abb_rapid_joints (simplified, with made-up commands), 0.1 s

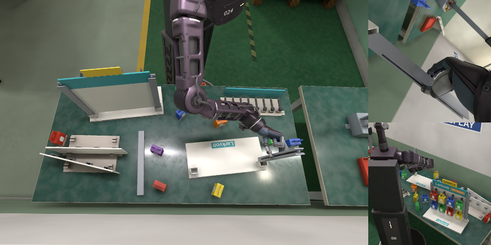R joints 49 32 -95 85 -49 -61 35, 601 -124 223, 85 -53 -8, 53 85 4, 20, tips 13 23 104, 19 55 106, 5 55 105, -8 33 50, -17 32 46. Torso joints 775. Base. Camera 478 -505 920, -25 24 -94, 60 80 4
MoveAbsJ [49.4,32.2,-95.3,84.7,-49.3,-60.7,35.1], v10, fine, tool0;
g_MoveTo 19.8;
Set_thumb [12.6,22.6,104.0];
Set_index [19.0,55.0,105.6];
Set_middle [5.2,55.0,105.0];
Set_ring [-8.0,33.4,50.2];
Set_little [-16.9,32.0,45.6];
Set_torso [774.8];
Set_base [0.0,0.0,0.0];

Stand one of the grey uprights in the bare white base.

MoveAbsJ [50.1,28.1,-96.4,77.6,-52.9,-57.5,36.0], v300, fine, tool0;
g_MoveTo 4.8;
Set_thumb [15.5,52.1,91.7];
Set_index [17.2,37.2,99.2];
Set_middle [4.5,40.4,98.7];
Set_ring [-8.1,33.7,49.8];
Set_little [-16.8,32.4,45.4];
Set_base [0.0,-0.1,0.0];
